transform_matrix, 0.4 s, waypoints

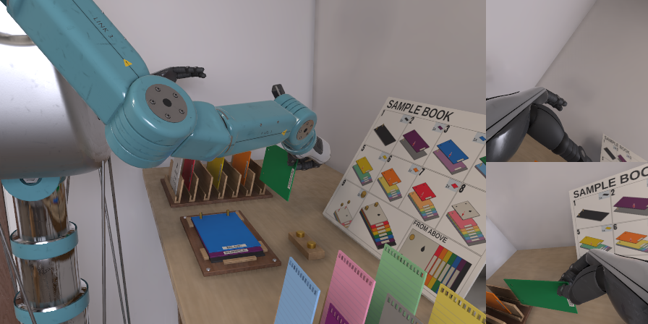R 521 -59 133, -13 81 -56, 97 -1 -24, 0, tips 15 40 124, 22 51 125, 7 52 125. L 347 293 286, 54 -84 -6, -80 -49 -34, 96, tips 15 12 123, 21 -106 124, 4 -106 125. Base. Camera 151 -943 384, 27 93 -25, 96 -28 -1
right matrix: 0.208 0.969 -0.130 0.521 0.579 -0.015 0.815 -0.059 0.788 -0.245 -0.565 0.133; gripper: 0.000; thumb: 0.015 0.040 0.124; index: 0.022 0.051 0.125; middle: 0.007 0.052 0.125
left matrix: -0.255 -0.802 0.540 0.347 -0.231 -0.492 -0.839 0.293 0.939 -0.339 -0.060 0.286; gripper: 0.096; thumb: 0.015 0.012 0.123; index: 0.021 -0.106 0.124; middle: 0.004 -0.106 0.125
base: 0.000 0.000 0.000

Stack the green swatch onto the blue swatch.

right matrix: 0.540 0.779 -0.317 0.475 0.608 -0.101 0.788 -0.105 0.582 -0.618 -0.528 0.124; thumb: 0.020 0.077 0.103; index: 0.018 0.027 0.112; middle: 0.005 0.041 0.118
left matrix: -0.254 -0.802 0.541 0.347 -0.232 -0.492 -0.839 0.293 0.939 -0.339 -0.061 0.286
